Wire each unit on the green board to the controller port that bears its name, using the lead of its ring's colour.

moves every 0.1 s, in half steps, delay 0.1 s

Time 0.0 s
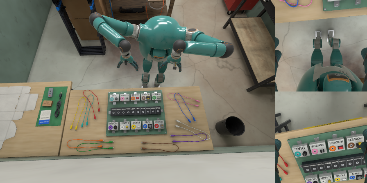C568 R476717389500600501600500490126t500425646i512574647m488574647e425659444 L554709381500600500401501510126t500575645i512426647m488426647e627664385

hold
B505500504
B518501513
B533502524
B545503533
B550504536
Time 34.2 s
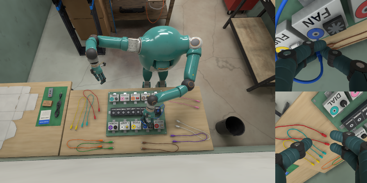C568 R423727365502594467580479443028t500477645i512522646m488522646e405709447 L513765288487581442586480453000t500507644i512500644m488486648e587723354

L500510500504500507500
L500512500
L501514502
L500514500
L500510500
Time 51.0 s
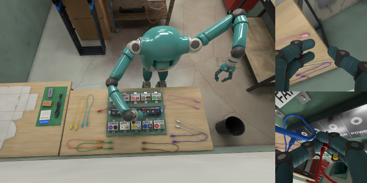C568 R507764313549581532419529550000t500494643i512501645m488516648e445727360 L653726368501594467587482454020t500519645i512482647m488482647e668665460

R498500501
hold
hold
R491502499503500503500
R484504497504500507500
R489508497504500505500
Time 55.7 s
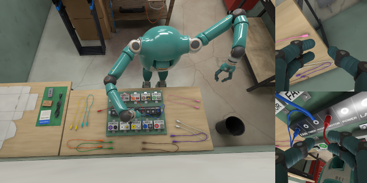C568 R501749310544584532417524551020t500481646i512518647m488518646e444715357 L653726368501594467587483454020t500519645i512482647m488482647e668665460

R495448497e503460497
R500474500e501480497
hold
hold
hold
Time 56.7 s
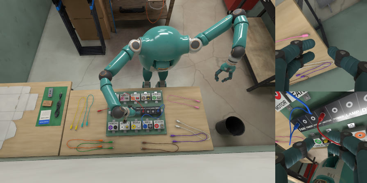C568 R489739309544587524415531542021t500480646i512519647m488518646e438704361 L654726368501594467587483454020t500519645i512482647m488482647e668665460

R384504505446476497500
R378504507442470502500
R382506505439468507500e433474602
R384508507438468510500e441462610
R387510508439468514500e456450609
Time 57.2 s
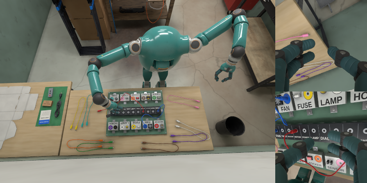C568 R457740310541590487409541498021t500480646i512519647m488518646e417701385 L653726368501594467587483454020t500519645i512482647m488482647e668665460

R389514507439468518500
R392518506440470522500
R398526504446474526500
R406532503450476527500
R417538502456480527500
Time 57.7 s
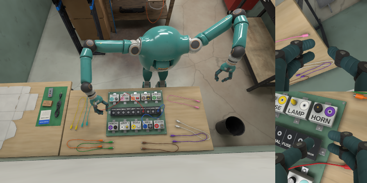C568 R428745310533580450410510457021t500480646i512519647m488518646e410685411 L654726368501594467587483454020t500519645i512482647m488482647e668665460

R425542502463484527500
R435546502466486526500e494510513
R448538502473490520500
R466526501482492514500
R484518501492496509500
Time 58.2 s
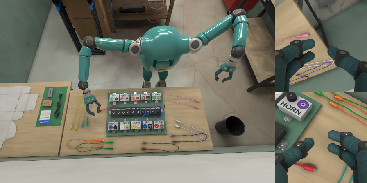C568 R410755310525567431417477448021t500480646i512519647m488518646e410682415 L653726368501594467587482454020t500519645i512482647m488482647e668665460

R494510500
R494510500497498503500
R489508499495500504500
R491508499495498504500
R494508500495498504500
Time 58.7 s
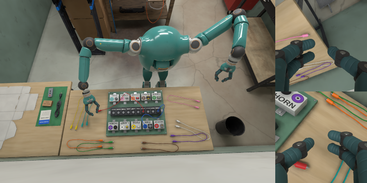C568 R407757310523566428419472449021t500480646i512519647m488518646e409684416 L653726368501594467587482454020t500519645i512482647m488482647e668665460

R494508500495498504500
R491506503497498503500
R491508503497498503500
R494508502497498503500
R497504499
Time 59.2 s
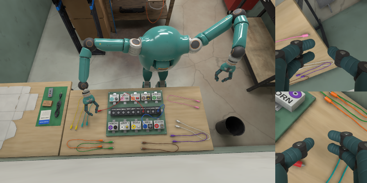C568 R405760310522564427421467448021t500480646i512519647m488518646e409686416 L653726368501594467587482454020t500519645i512482647m488482647e668665460

hold
hold
hold
hold
R500482500
R502462499
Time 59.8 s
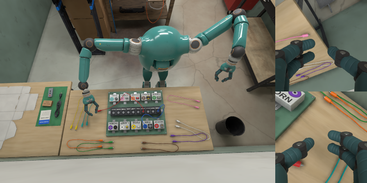C568 R405760310522564426421467448021t500480646i512519647m488518646e409687416 L653726368501594467587482454020t500519645i512482647m488482647e668665460

R502442499
R500432500
R498440501
R498456501
R500476500
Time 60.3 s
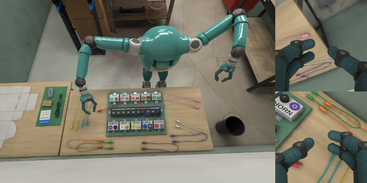C568 R405745310522564426421467448021t500480646i512519647m488518646e408687423 L654726368501594467587482454020t500519645i512482647m488482647e668665460

R500490500
hold
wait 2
R499500498
R499496496499500503500
R498490494
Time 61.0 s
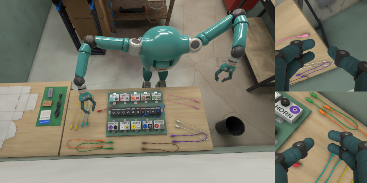C568 R405742310522564426421467448021t500480646i512519647m488518646e408687424 L653726368501594467587482454020t500519645i512482647m488482647e668665460

R497486491499500504500
R496482487500500506500
R497478484500498506500
R496474480500498506500
R497474478499498509500
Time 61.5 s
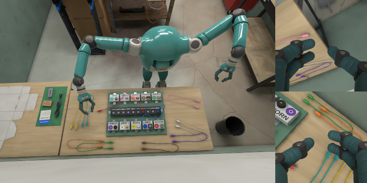C568 R404738307519564426423463448021t500480646i512519647m488518646e409686422 L653726368501594467587482454020t500519645i512482647m488482647e668665460

R502474474499496509500e507484477
R505474471501496508500
R508478468501496508500
R512476467498496507500
R515480468499496504500
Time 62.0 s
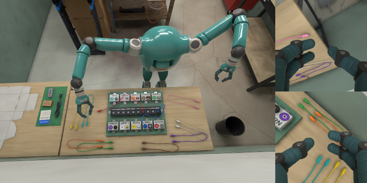C568 R405731300517566426428457445021t500480646i512519647m488518646e410683415 L654726368501594467587482454020t500519645i512482647m488482647e668665460

R515484468499496504500
R518490467501496502500e503508470
R517494467e499516471
R514502472e499520473
R514502472499498496500e499524473
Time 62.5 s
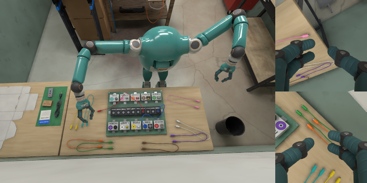C568 R409727291517566427432455443021t500480646i512519647m488518646e411684407 L653726368501594467587483454020t500519645i512482647m488482647e668665460

R513514475500498494500e500528475
R506508481500502494500e499526484
R502510487500502494500e498528486
R499514492500502494500e497528491
R494514494499504492500e496530495
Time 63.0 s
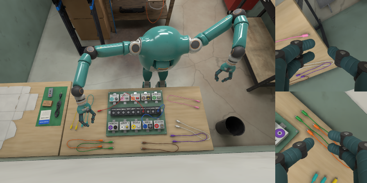C568 R412729285521566427430458442021t500480646i512519647m488518646e411691401 L654726368501594467587482454020t500519645i512482647m488482647e668665460

R491516497501506491500e496530495
R487516498502506493500e497524497
R487512500500506494500e496518501
R486512502500504494500e499518503
R487512504500504494500e497518505
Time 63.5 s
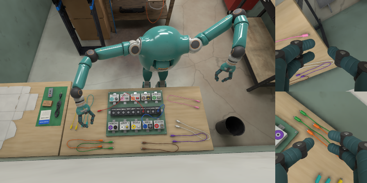C568 R409732284521565427424464446021t500480646i512519647m488518646e410698400 L653726368501594467587482454020t500519645i512482647m488482647e668665460

R489506504499504496500e497516503
R492508503501502497500
R494502502501502497500
hold
hold
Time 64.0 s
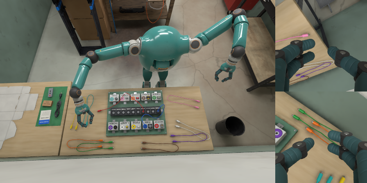C568 R406735285522564427422467448021t500480646i512519647m488518646e410702401 L654726368501594467587482454020t500519645i512482647m488482647e668665460

R496500518498500501500
R492506539496500501500
R488528548497500503500
R488556548495498504500
R490580546493498504500e498474532
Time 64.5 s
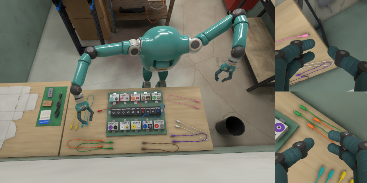C568 R405737292521563425422465448021t500480646i512519647m488518646e408696408 L653726368501594467587482454020t500519645i512482647m488482647e668665460

R489594544494498506500
R490588547494498506500
R489572550495498504500e488534542
R488558548495498504500e486550547
R492552532e488556535
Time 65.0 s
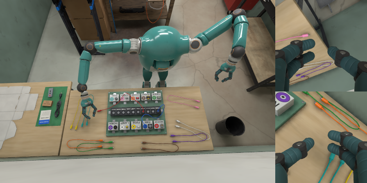C568 R403759304520559422425458449021t500480646i512519647m488518646e406697417 L654726368501594467587483454020t500519645i512482647m488482647e668665460

R497546511499500503500e493552517
R503544495e500552500
R504536488
R503518491
R501506497500500500500
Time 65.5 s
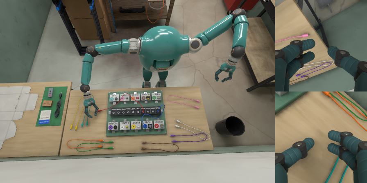C568 R402771307519558421426456450021t500480646i512519647m488518646e405711422 L654726368501594467587482454020t500519645i512482647m488482647e668665460

hold
hold
R500484500
R500464500
R498446501e499470509
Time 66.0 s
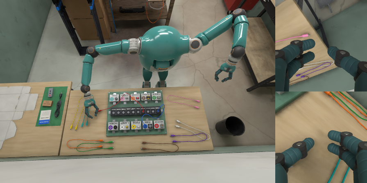C568 R402771306519558421426456450021t500480646i512519647m488518646e405711421 L653726368501594467587482454020t500519645i512482647m488482647e668665460

R498434501 Le502502499
R499428503
R500432500
R499438498
R498458501
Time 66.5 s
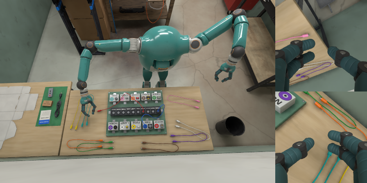C568 R402753306519558421426456449021t500480646i512519647m488518646e405700424 L654726368501594467587482454020t500519645i512482647m488482647e669665460

R500478500
hold
hold
hold
B500499500
B501497500
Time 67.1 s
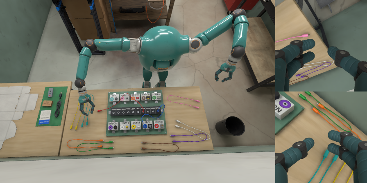C568 R402747306519558421426456449021t500480646i512519647m488518646e405697424 L653726368501594467587482454020t500519645i512482647m488482647e669665460

B503493500
B504489500
B505485500
B507481500
R498500501 B508478500
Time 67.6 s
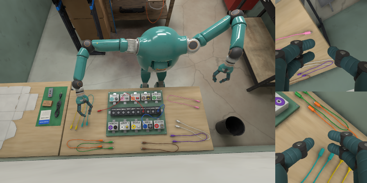C568 R397747304519558421426456449021t500480646i512519647m488518646e401697423 L648726366501594467587483454020t500519645i512482647m488482647e664665458

B509475499
B510473499
B511471500
B512468500
B513466500
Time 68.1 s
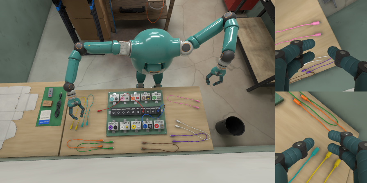C568 R382747298519558421426456449021t500480646i512519647m488518646e387697417 L633726360501594467587483454020t500519645i512482647m488482647e650665452

B513464500
B514463499
B514463499
B514463500
B514462500
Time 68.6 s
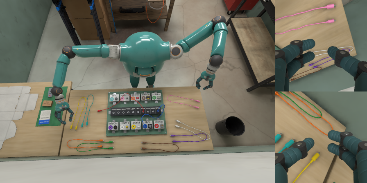C568 R362748290519558421426456450021t500480646i512519647m488518646e367697409 L613726351501594467587482453020t500519645i512482647m488482647e631665444

B514462500
B513463499
B513465499
B513466500
B512468500
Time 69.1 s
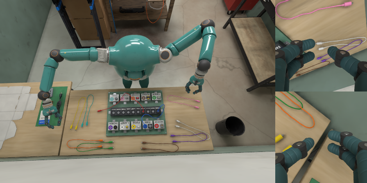C568 R341747282519558421426456450021t500480646i512519647m488518646e347697401 L593726342501594467587482453020t500519645i512482647m488482647e611665435

B511470500
B510473500
B509476500
B508478499
B507481499
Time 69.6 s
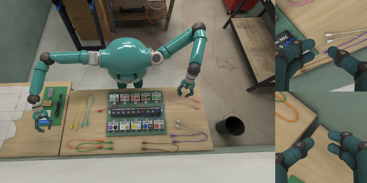C568 R326748276519558421426456450021t500480646i512519647m488518646e331697394 L578726336501594467587482453020t500519645i512482647m488482647e595665429

B505485500
B504489500
B503493500
B501497500
hold
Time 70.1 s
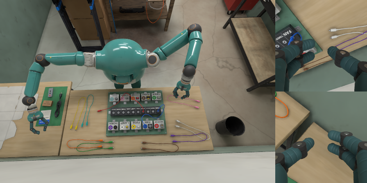C568 R319748273519558421425456450021t500480646i512519647m488518646e324697391 L571726333501594467587482453020t500519645i512482647m488482647e587665425

hold
L500500494506494504500
L499500484514488510500
L498500475520482517500
L498500469526478521500
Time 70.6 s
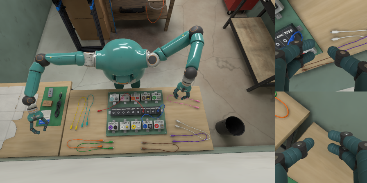C568 R320748273519558421425456450021t500480646i512519647m488518646e324697391 L571726331498596473590490458020t500519645i512482647m488482647e589665421

L498500467528476522500
L498500469526478521500
L498498475522482516500
L499498484516486511500
L499500492508492506500
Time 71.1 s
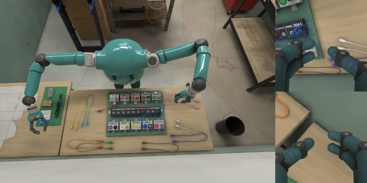C568 R320747273519558421426456450021t500480646i512519647m488518646e324697391 L571726324484598493596514476020t500519645i512482647m488482647e597672401

hold
hold
hold
L501502497
L498506494498506501500
L495512491497512499500
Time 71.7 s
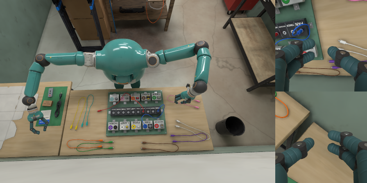C568 R320747273519558421426456450021t500480646i512519647m488518646e324697391 L571726323482598496596517480020t500519645i512482647m488482647e598674398

L492520484495520497500
L488526477492530496500
L482534470492538494500
L475542464489546493500
L469548458487554492500
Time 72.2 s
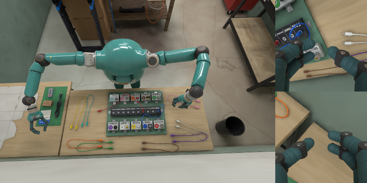C568 R320747273519558421425456450021t500480646i512519647m488518646e324697391 L567734317484599495588512454020t500519645i512482647m488482647e599678392

L459552452484564490500e501536441
L448552450482572489500e498538437
L436552445477578489500e491540429
L423556445477584487500e488546426
L410552443473592483500e481544422
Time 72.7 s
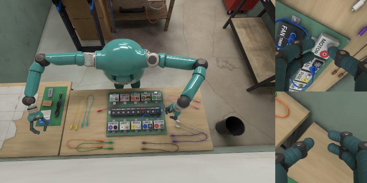C568 R320747273519558421426456450021t500480646i512519647m488518646e324697391 L553748303488599488539494408020t500519645i512482647m488482647e600690375

L396550446472598484500e471546417
L383542450467600483500e462546418
L368540457465604482500e453546416
L358532467462606481500e446542419
L349524476460608480500e436536420
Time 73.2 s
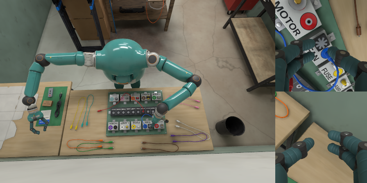C568 R320747273519558421426456450021t500480646i512519647m488518646e324697391 L525760289486596475455471415020t500519645i512482647m488482647e591702352

L341516489457608478500e429534424
L334508502453608480500e424532430
L318514522455606485500i500514499
L318510530451602487500i500524497m500502500
L332490545449596485500i500510498m500510498
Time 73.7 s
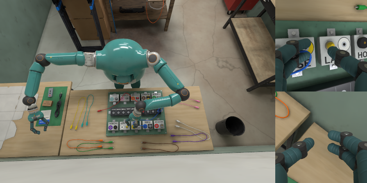C568 R320748273519558421426456450021t500480646i512519647m488518646e324697391 L478764287468585458405474519028t500519645i512479647m488470649e571711331

L347486559449590487500i500502499m500519496
L364486566450584489500i500498500m500510497e420520467
L380484569453576490500m500502499e429520477
L395484570455568492500e431512483
L409484570458560495500m500498501e439506487
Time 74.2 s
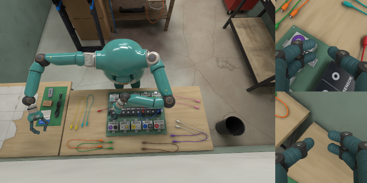C568 R319747273519558421425456450021t500480646i512519647m488518646e324697391 L438759303442570457450511586019t500519645i512483646m488484646e547716320

L425488567463552497500e448508490
L440488560468542498500e455506492
L453490549474532498500e463502495
L466494538481526500500e474502498
L480494523487516500500e485502499
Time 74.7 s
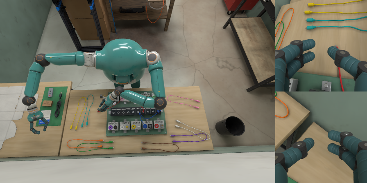C568 R320747273519558421425456450021t500480646i512519647m488518646e324697391 L419755320428560464488540591020t500519645i512483646m488482647e532717317

L491498511e493502498
L497498503500502500500
hold
hold
hold
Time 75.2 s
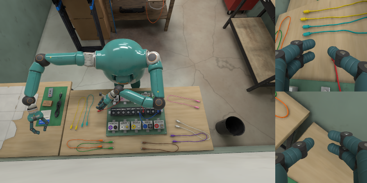C568 R320747273519558421426456450021t500480646i512519647m488518646e324697391 L417754322426558466493544590020t500519645i512483646m488482647e530717317

L502478499t500501500i500499500m500499500
L500462500
L495482497
L490520495
L490558495
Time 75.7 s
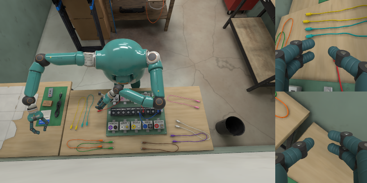C568 R320747273519558421425456450021t500480646i512519647m488518646e324697391 L417750322426558466493544590021t500520645i512482646m488482647e530713316

L494582496
L497580497
L497564497
L493550498498500501500
L491542497e492526507
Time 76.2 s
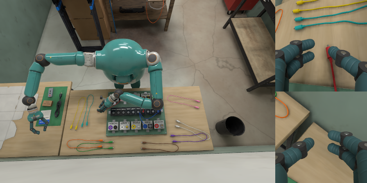C568 R320747273519558421426456450021t500480646i512519647m488518646e324697391 L415769320426558466493544590021t500520645i512482646m488482647e529728319

L492524496
hold
hold
hold
L497518499500504500500
L495534497500510500500
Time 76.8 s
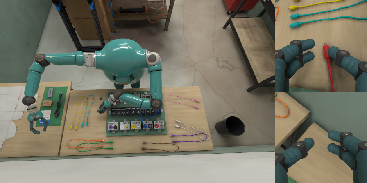C568 R320747273519558421426456450021t500480646i512519647m488518646e324697391 L414774320426558465493544589021t500520645i512482646m488482647e528731320

L496536499
L498530501501504502500
L499526503
L501528497t500500502i500503500m500504500
Lt500501503i500504500m500505500
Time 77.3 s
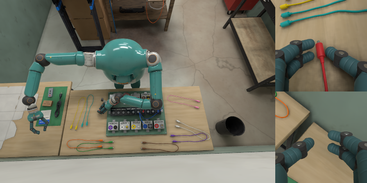C568 R320747273519558421426456450021t500480646i512519647m488518646e324697391 L412780321423557470498544590017t500515643i512482646m488482647e529735322

Lt500502503i500504500m500505500
L504520488t500505504i500504501m500501500
Lt500508503i500504500
Li500505500m500500499
Li500506499
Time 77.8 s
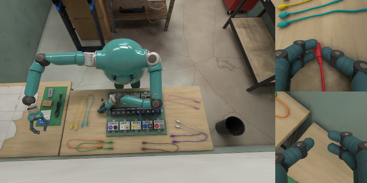C568 R320747273519558421426456450021t500480646i512519647m488518646e324697391 L412781322423556471498544590007t500509642i512487647m488483647e529736322

Li500505500
Li500505500
Li500504500
Lt500500501i500505498m500506498
Lt500492497i500510494m500513495
